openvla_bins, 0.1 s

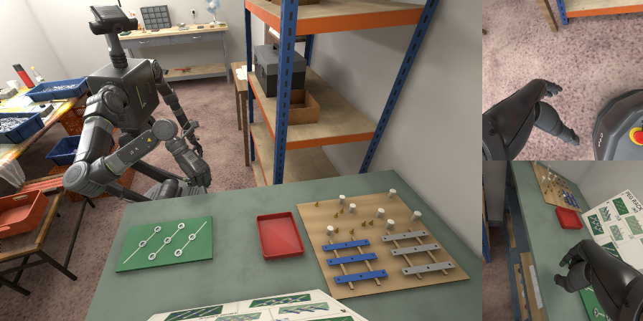R -135 79 773, 7 76 64, 78 36 -51, 9, tips 15 30 124, 15 63 125, 6 43 74, -10 40 66, -22 39 59. L -380 -38 1826, -24 95 20, -64 0 -77, 96, tips 15 12 123, 21 -106 124, 4 -106 125, -13 -107 122, -28 -104 102. Base. Camera 1472, -6 -76 -65

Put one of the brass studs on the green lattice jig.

128 128 128 128 128 128 24 128 128 128 128 128 128 128 128 128 128 128 128 128 128 128 128 128 128 128 128 128 255 128 128 128 128 128 128 128 128 128 128 128 128 128 128 128 148 114 133
